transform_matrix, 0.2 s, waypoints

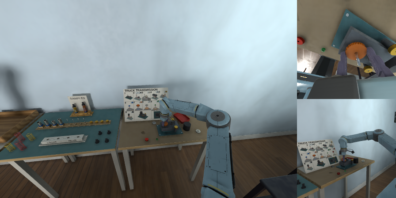R 645 -15 883, 0 0 -100, 65 -76 0, 45. Camera 30 174 1488, 86 -10 -51, -11 -99 0
matrix: 0.764 0.646 0.003 0.645 0.646 -0.764 0.001 -0.015 0.003 0.001 -1.000 0.883; gripper: 0.045

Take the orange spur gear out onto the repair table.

matrix: 0.761 0.649 0.004 0.644 0.649 -0.761 0.001 -0.015 0.004 0.002 -1.000 0.883; gripper: 0.035
